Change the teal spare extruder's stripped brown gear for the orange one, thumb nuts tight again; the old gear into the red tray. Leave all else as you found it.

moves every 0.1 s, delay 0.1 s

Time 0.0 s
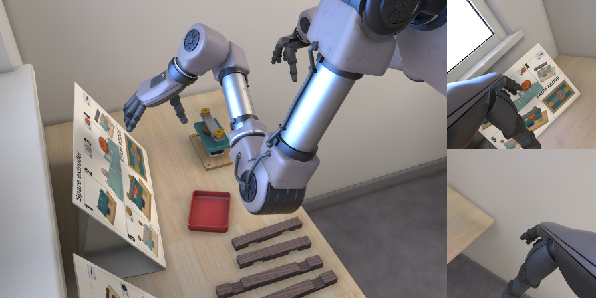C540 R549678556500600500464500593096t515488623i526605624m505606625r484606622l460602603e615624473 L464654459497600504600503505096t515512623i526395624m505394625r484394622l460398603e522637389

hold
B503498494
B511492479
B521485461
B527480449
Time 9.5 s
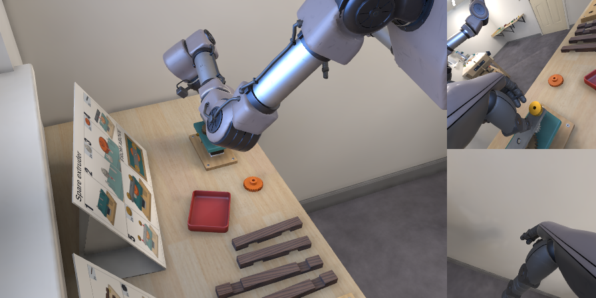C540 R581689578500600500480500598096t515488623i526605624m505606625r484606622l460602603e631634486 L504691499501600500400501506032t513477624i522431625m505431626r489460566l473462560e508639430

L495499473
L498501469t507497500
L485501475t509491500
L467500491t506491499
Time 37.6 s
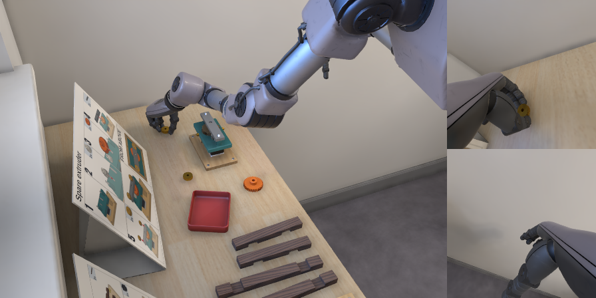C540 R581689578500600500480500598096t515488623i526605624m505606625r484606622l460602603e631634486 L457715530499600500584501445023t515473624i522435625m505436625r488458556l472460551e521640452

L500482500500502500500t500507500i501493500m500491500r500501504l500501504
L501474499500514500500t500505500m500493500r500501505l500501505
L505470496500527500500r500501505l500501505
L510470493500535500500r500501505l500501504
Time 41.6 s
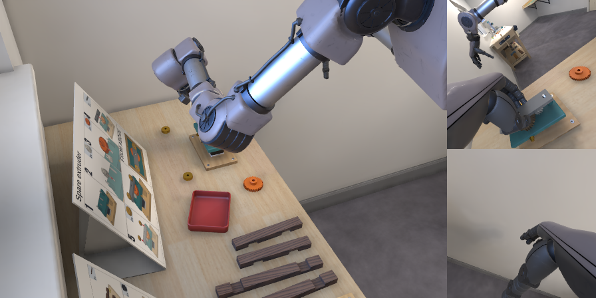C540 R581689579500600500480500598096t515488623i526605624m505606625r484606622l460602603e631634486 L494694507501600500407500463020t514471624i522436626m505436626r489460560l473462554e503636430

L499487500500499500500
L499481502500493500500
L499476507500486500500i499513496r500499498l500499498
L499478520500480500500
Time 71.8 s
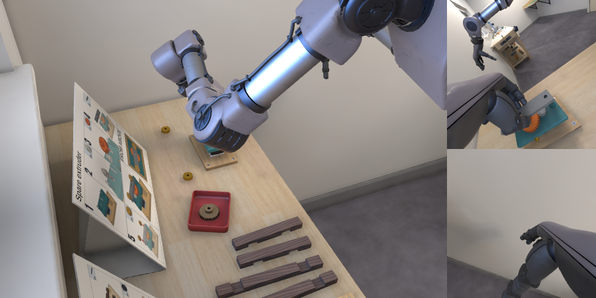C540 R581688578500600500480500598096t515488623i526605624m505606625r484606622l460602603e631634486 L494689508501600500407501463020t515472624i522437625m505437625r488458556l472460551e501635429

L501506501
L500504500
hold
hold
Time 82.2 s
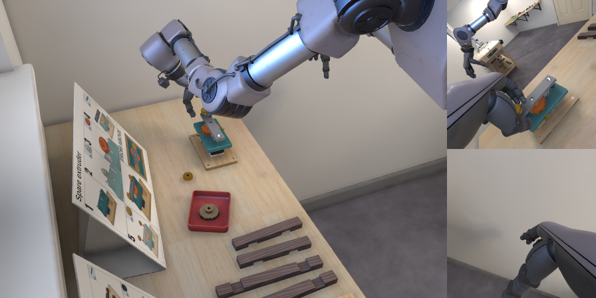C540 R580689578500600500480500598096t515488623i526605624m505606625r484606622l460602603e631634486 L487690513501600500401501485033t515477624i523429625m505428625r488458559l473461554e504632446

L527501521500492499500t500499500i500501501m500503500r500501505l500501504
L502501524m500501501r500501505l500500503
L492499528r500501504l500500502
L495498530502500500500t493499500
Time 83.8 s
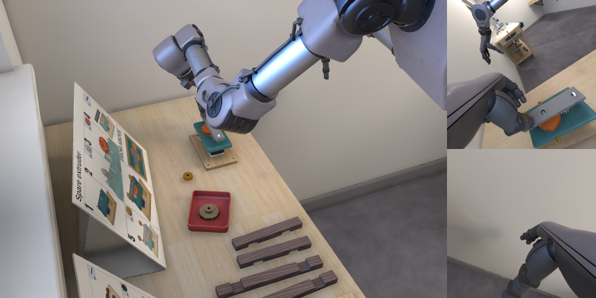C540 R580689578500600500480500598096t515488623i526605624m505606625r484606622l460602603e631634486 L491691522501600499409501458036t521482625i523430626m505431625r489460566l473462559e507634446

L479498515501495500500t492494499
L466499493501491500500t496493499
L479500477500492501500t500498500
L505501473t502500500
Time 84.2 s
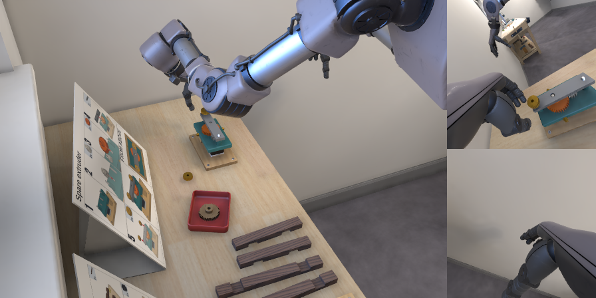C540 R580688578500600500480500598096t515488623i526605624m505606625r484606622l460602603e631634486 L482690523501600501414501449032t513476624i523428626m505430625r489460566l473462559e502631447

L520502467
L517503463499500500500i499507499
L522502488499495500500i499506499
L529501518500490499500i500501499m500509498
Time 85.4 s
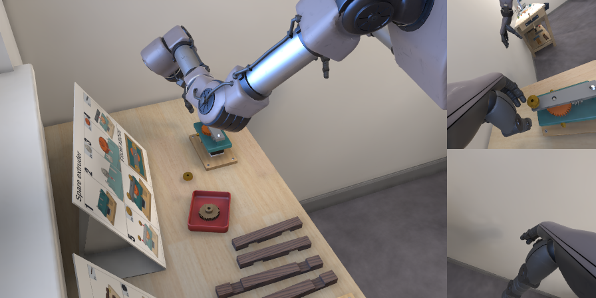C540 R580689578500600500480500598096t515488623i526605624m505606625r484606622l460602603e631634486 L481690521500600501426501433031t514475624i523427626m505430625r489460566l473462559e501633437

L526502473
L524503468499500500500i499508499
L523502493499495500500m500505499
L525502522499490500500i500501500m500509498
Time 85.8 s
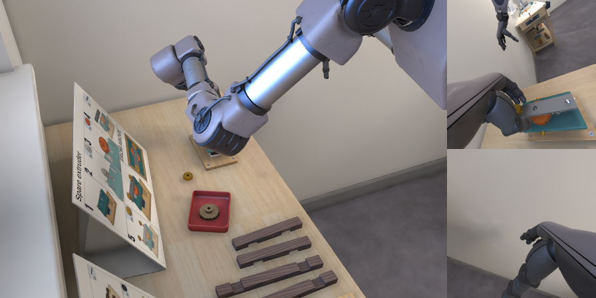C540 R580689578500600500480500598096t515488623i526605624m505606625r484606622l460602603e631634486 L491690514500600501429501430031t514476624i522431625m505428626r489460566l473462559e502636424

L510500532500492499500m500503499
L488500521
L477499518t499500500m500499501
L478498521501500501500
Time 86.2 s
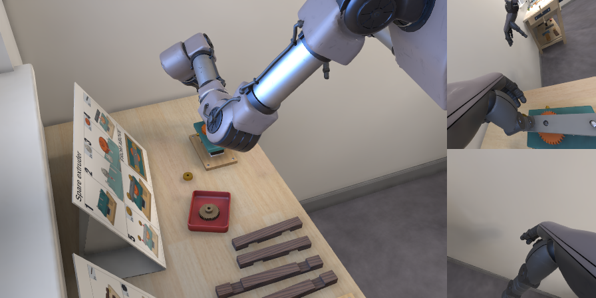C540 R581689578500600500480500598096t515488623i526605624m505606625r484606622l460602603e631634486 L491691523501600499434500424036t521482625i522431625m505431625r489460566l473462559e506637435

L474497506502495501500t492494499m500499500
L472499479501490501500t496493499
L490501469500492501500t500498500
L517500479
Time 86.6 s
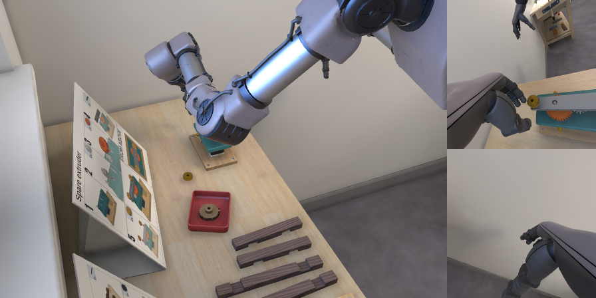C540 R580689578500600500480500598096t515488623i526605624m505606625r484606622l460602603e631634486 L481690521500600501441501419031t513476624i523430626m505430625r489460566l473462559e502635433

L532502479
L531505473499500499500i499506499
L524504498498495499500i500505499m500503500
L519504527499491499500i500501500m500507500
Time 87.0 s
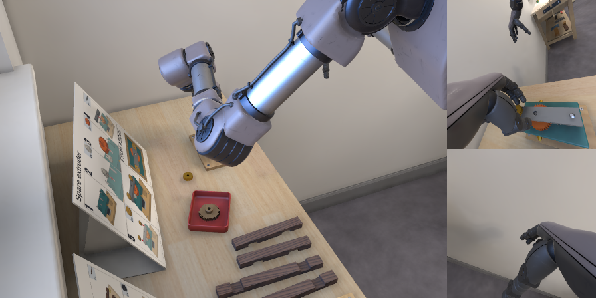C540 R580689578500600500480500598096t515488623i526605624m505606625r484606622l460602603e631634486 L493690514500600501445501416031t515476625i522431625m505428625r489460566l473462559e504637420

L504500534500492500500m500503500
L484499519i500499500m500501500
L474500512
L473499515501500501500m500499500
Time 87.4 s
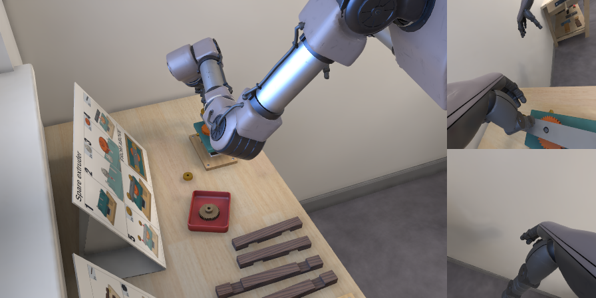C540 R581689578500600500480500598096t515488623i526605624m505606625r484606622l460602603e631634486 L491691523501600500452500413036t523482625i522431625m505431625r489460566l473462559e508639430

L471497500501495501500t492495499
L475498476501490500500t495491498
L497501469500492500500t499498499
L521500482
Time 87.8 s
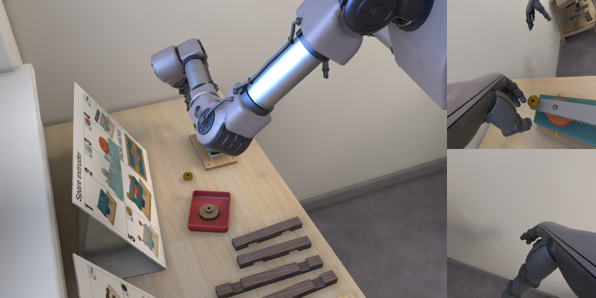C540 R580689578500600500480500598096t515488623i526605624m505606625r484606622l460602603e631634486 L481690518500600501461501408031t514475624i523428626m505430626r489460566l473462559e502635423

L536501486
L538505480499500499500i499506500
L524505503499495500500i500504500
L513505531499491500500t501500500i500501500m500506499
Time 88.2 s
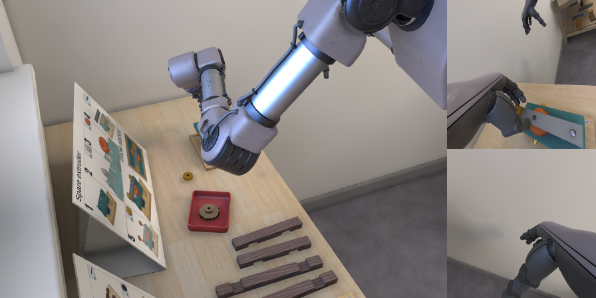C540 R581689578500600500480500598096t515488623i526605624m505606625r484606622l460602603e631634486 L493690514500600501462501407033t514476624i523430626m505426626r489460566l473462559e505638416

L497500533500493499500
L481499516i500499500m500501500
L472500507
L470499510500499502500t493501500
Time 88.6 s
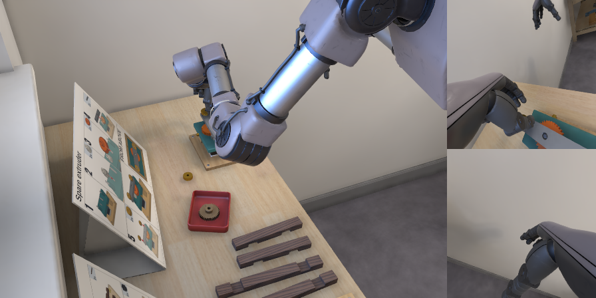C540 R581689578500600500480500598096t515488623i526605624m505606625r484606622l460602603e631634486 L492691524502600500470501405031t524476624i522430625m505431625r489460566l473462559e511641426

L471497494501494502500t488496500
L479497472501490501500t491490499
L503501468500493500500t499497500
L523500489
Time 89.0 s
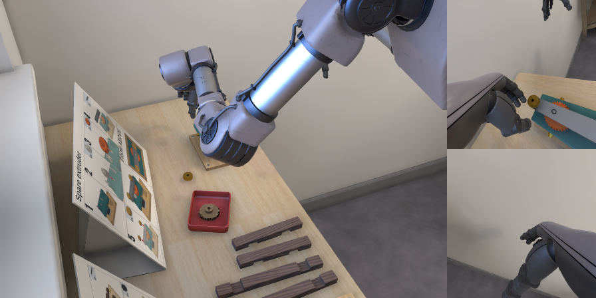C540 R580689578500600500480500598096t515488623i526605624m505606625r484606622l460602603e631634486 L482691517500600500480500402031t512476624i523430626m505431625r489460566l473462559e505638421

L526501508t502500500
L523503510i500505499
L506502507i500505499
Li500501500
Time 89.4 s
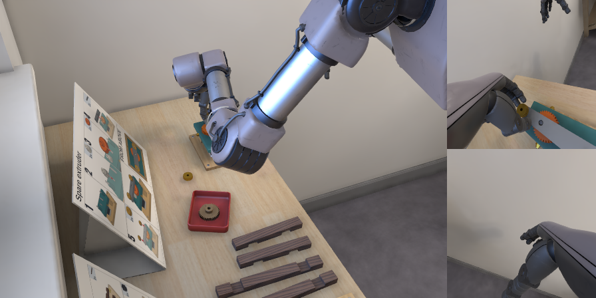C540 R581689578500600500480500598096t515488623i526605624m505606625r484606622l460602603e631634486 L489691520500600501480501402030t514476624i523430625m505430625r489460566l473462559e509641419

L500500501500500500500
hold
L500500500
Lt501499500i500502500m500502500
L500501500t501495500i499506500m500505500
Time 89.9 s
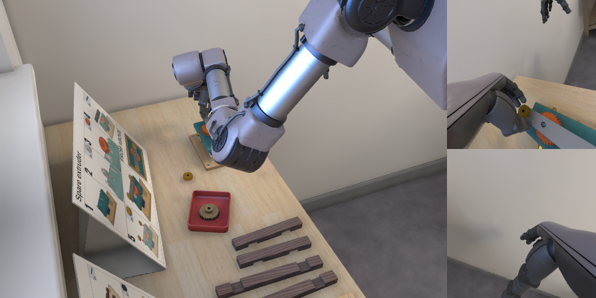C540 R581688578500600500480500598096t515488623i526605624m505606625r484606622l460602603e631634486 L489690520500600501480501402030t514476624i523430626m505430625r489460566l473462559e510641421

Lm500505500
L500501500t500496500i499506500m500505500
Lt500501500i499506500m500505500
Li500501500m500506500
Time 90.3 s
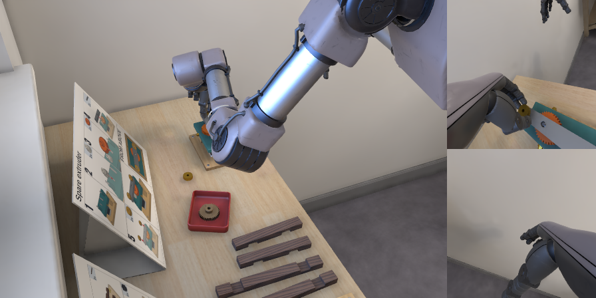C540 R581689578500600500480500598096t515488623i526605624m505606625r484606622l460602603e631634486 L489691520500600501480501402022t515473625i522436626m505436626r489460566l473462559e510641421

L500501500500502500500t501491498i500505498m500504498
L499501499500510500500t502473491i499512495m500510494r500500497l500500498
L499500499500519500500t504461483i498519492m500516491
L500500500500524500500t503468487i499517494m500514493r500500497l500500497
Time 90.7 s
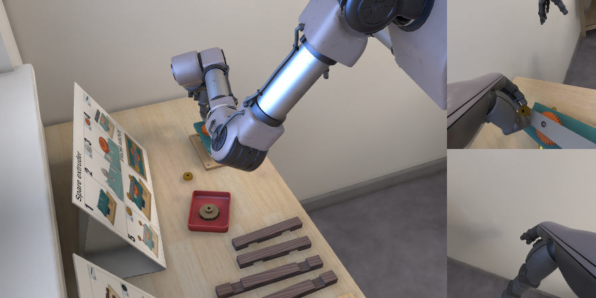C540 R581689578500600500480500598096t515488623i526605624m505606625r484606622l460602603e631634486 L489691520500600501471501404018t515471624i522437625m505438625r489460564l473462558e507639422

L500499500500525500500t503466485i498520492m500516492r500500497
L500499500500525500500t504463482i498522491m500518491l500500498
L500500500500525499500t504461481i498523491r500500497l500500498
L500499500500525499500t503461481r500499497l500500498
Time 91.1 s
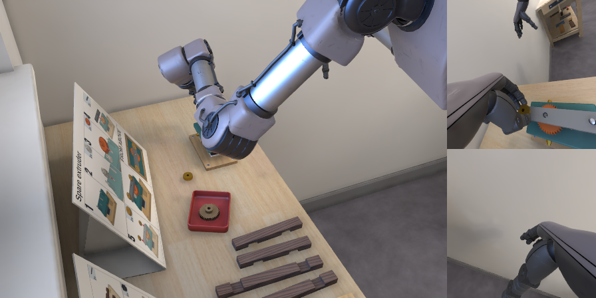C540 R581688579500600500480500598096t515488623i526605624m505606625r484606622l460602603e631634486 L489691520500600501440501420017t517470624i522437625m505439625r489460561l473462555e504637430

L500499500499524500500l500499498
L501500500499519500500t501462481i498524490r500499497l500499498
L501500500500513500500
L501499499500509500500r500499498l500499498
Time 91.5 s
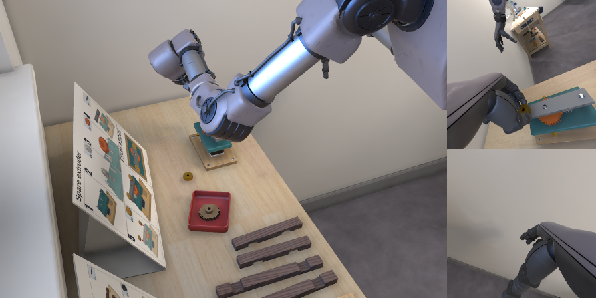C540 R580688579500600500480500598096t515488623i526605624m505606625r484606622l460602603e631634486 L489691520501600501420501440016t519470624i522437626m505439624r488459558l473461553e504635437

L501499499500509500500
L501500499500509500500
L501500499500509500500t499461481r500499500l500499499
L500500500500497500500
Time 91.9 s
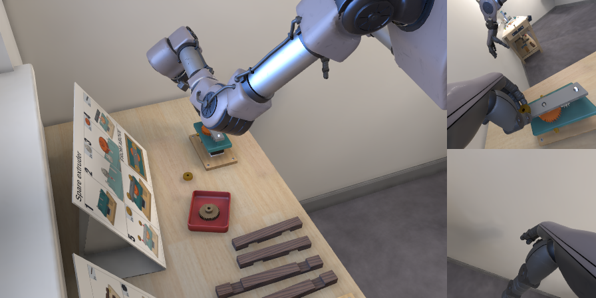C540 R580688579500600500480500598096t515488623i526605624m505606625r484606622l460602603e631634486 L489691520501600501413501450016t519469624i522437626m505439624r488458556l472460551e504634441

hold
hold
L500500500
hold
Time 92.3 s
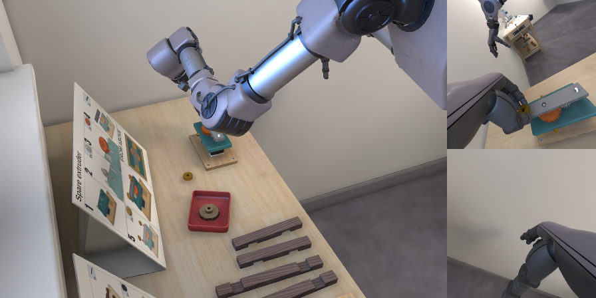C540 R581689578500600500480500598096t515488623i526605624m505606625r484606622l460602603e631634486 L489691520501600501415501448016t518470624i522437626m505439625r488457556l472460551e504634440

Lt498479493i499512496m500509496
L500499500t500501500i500501500m500501500
Li500499500m500499500
hold
Lt499500500i500499500m500499500
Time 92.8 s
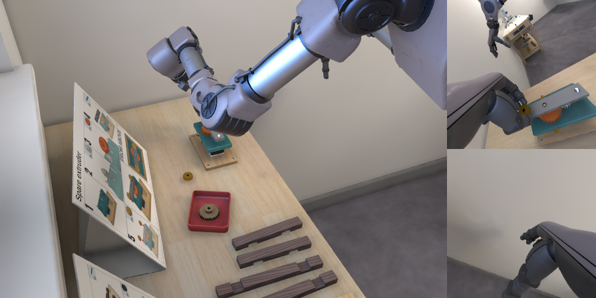C540 R581688579500600500480500598096t515488623i526605624m505606625r484606622l460602603e631634486 L489691520501600501415501448021t518472624i522435626m505437625r488457556l472460551e504634440

hold
L500495500t499504499i500496499m500496499
L500487499500499500500t498507499i501493499m500491499r500502504l500501504
L498482494500493500500t498510500i501491500m500487500r500503506
L495482484500485500500t498510501i501490500m500488501r500503507l500501504
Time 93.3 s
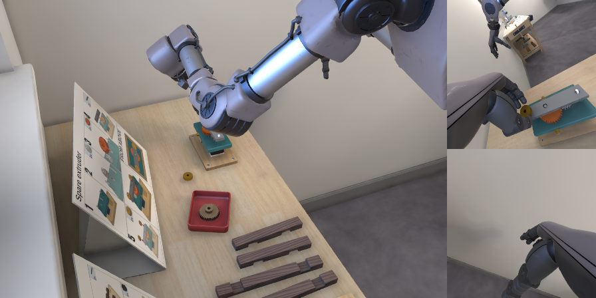C540 R581688579500600500480500598096t515488623i526605624m505606625r484606622l460602603e631634486 L489688520501600501415502448029t517476624i522431625m505433624r488457557l472460551e503634439

L492489470500479500500t499506501m500493501r500501505l500501504
L488499455500476500500m500498500r500500504l500501504
L487510448500476500500i500499500l500501504
L486517446500476499500
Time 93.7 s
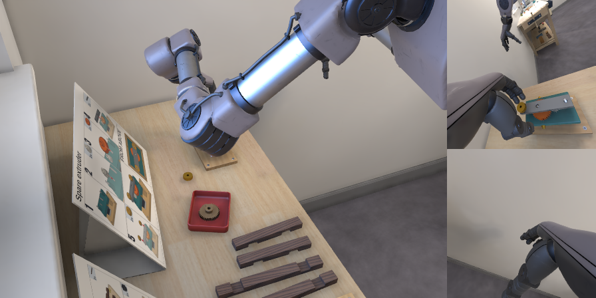C540 R581688579500600500480500598096t515488623i526605624m505606625r484606622l460602603e631634486 L485684506500600501435500424048t515485625i523421625m505422625r489460565l473462558e491624409

L487523449501476499500
L487529452501476500500
L490534460500477500500
L492538468500477500500
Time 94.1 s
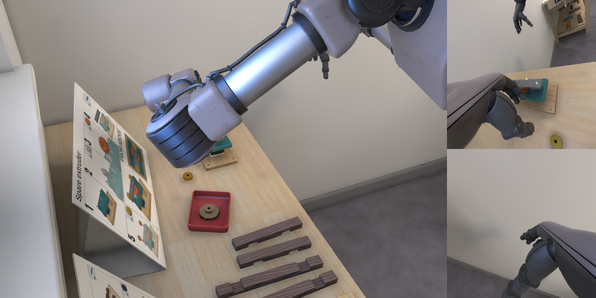C540 R580689578500600500480500598096t515488623i526605624m505606625r484606622l460602603e631634486 L480695485500600501465501406048t515485625i523421625m505422625r489460566l473462560e487612390

L494537477500477500500
L497531487500476500500
L499521495500481501500
L500510500500490501500
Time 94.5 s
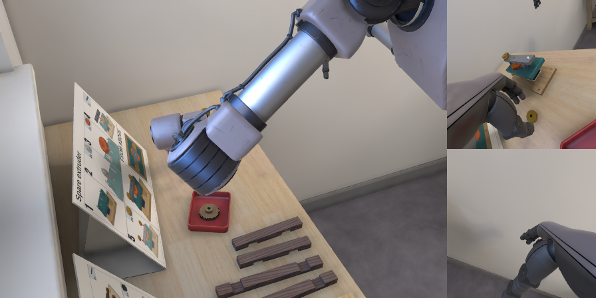C540 R581688578500600500480500598096t515488623i526605624m505606625r484606622l460602603e631634486 L478708477501600501498501400048t515485625i523421625m505422625r489460566l473462560e499622384

hold
L499500501
hold
hold
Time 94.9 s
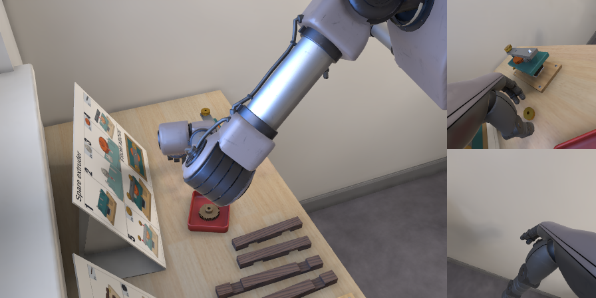C540 R581688579500600500480500598096t515488623i526605624m505606625r484606622l460602603e631634486 L478710477500600501502501400048t515485625i523421625m505422625r489460566l473462560e500624384

L500505501t500498500i500502500m500501500
L500511501501500500500t500494500i500505500m500505500
L500513501
L500511500t500495500i500505500m500505500
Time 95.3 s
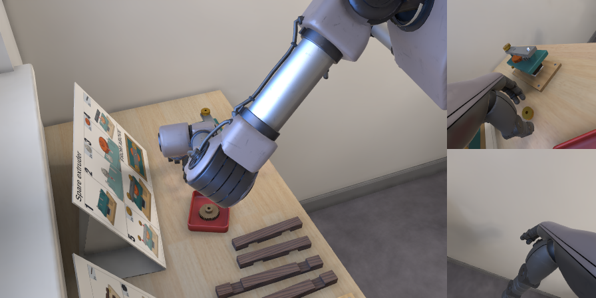C540 R580688579500600500480500598096t515488623i526605624m505606625r484606622l460602603e631634486 L478712477500600501502501400045t515483625i523423625m505424625r489460566l473462560e502626385

L500507500t500495500i500505500m500505500
L500504500t500495500i500505500m500505500
Lt500495500i500505500m500505500
Lt500495500i500505500m500505500
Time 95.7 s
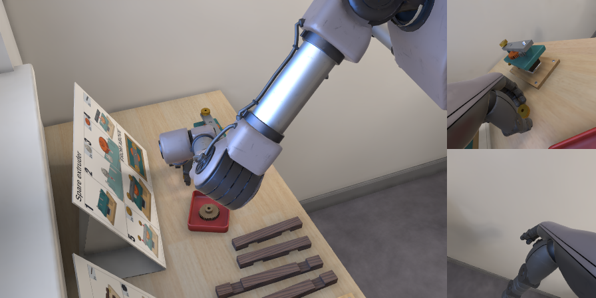C540 R581689578500600500480500598096t515488623i526605624m505606625r484606622l460602603e631634486 L478715477500600502502502400030t515476625i522431625m505431625r489460566l473462560e504628387

Lt500495500i500505500m500505500
Lt500494500i500505500m500505500
Lt500499500i500505500m500502500
Lt500494498i500502499m500502499
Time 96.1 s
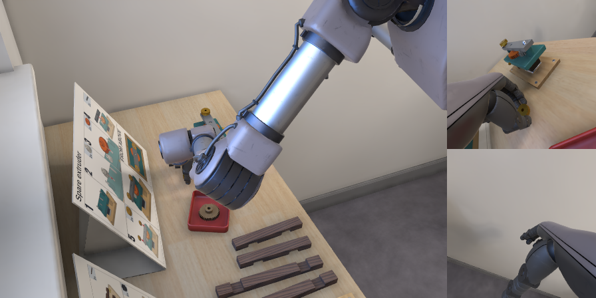C540 R581688578500600500480500598096t515488623i526605624m505606625r484606622l460602603e631634486 L478715478500600502502502400022t515472625i522435626m505436626r489460566l473462560e504628387

Lt501486496i500505498m500505498r500500498l500500498
Lt502477492i499509497m500509496r500500497
Li499510497m500510496l500500497
Lt502479493i499511497m500511496r500500497
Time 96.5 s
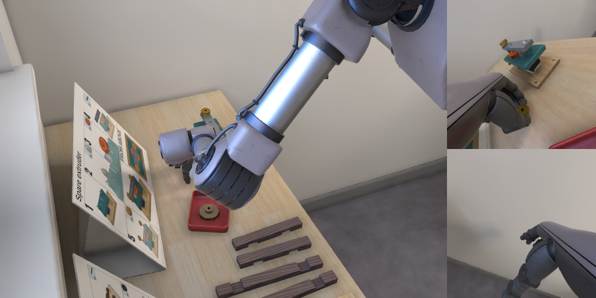C540 R581688578500600500480500598096t515488623i526605624m505606625r484606622l460602603e631634486 L478715477500600502502502400019t515470624i522436625m505436625r489460563l473462558e504628387

Lm500511495r500500497l500500498
Ll500500498
L500499500500499500500r500500497l500500498
L500492500500497500500
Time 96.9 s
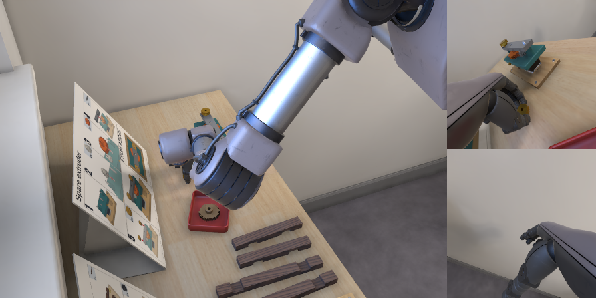C540 R581688578500600500480500598096t515488623i526605624m505606625r484606622l460602603e631634486 L477715477500600502502502400018t515470624i522436625m505436625r489460560l473462555e504628387

L501483501500495500500r500499497l500499498
L504470503500492501500
L509460507500488500500
L517456513500486500500r500499499l500499498
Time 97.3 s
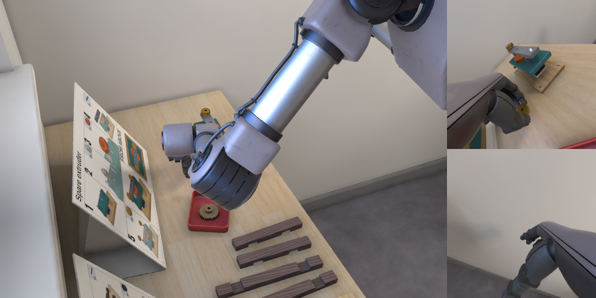C540 R581688578500600500480500598096t515488623i526605624m505606625r484606622l460602603e631634486 L479706478499600502512502401018t515470624i522436625m505436625r488459557l473461553e501623382

L523458519500486500500
L529463525500487500500
L532470527500487500500
L531481526500486500500
